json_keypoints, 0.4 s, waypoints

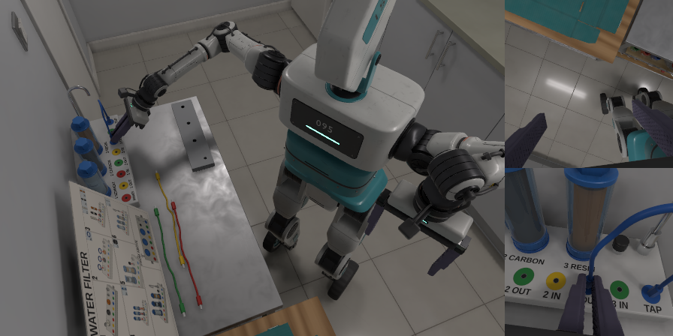R 377 -669 906, 61 -36 -71, -51 -86 0, 10. L 326 296 1229, 0 0 -100, 0 -100 0, 128. Base. Camera 770 267 1962, -46 -36 -81, -63 78 0
{"right": {"points": [303.7, -625.6, 991.2, 384.4, -655.7, 906.4, 369.2, -681.3, 906.3]}, "left": {"points": [325.8, 295.9, 1348.8, 325.8, 222.0, 1228.8, 325.8, 370.0, 1228.9]}, "base": [0.0, 0.0, 0.000]}

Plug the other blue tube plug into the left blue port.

{"right": {"points": [302.9, -625.4, 993.5, 387.5, -650.2, 909.3, 365.6, -687.0, 909.1]}, "left": {"points": [325.3, 296.6, 1348.3, 325.3, 222.6, 1228.3, 325.3, 370.6, 1228.3]}}
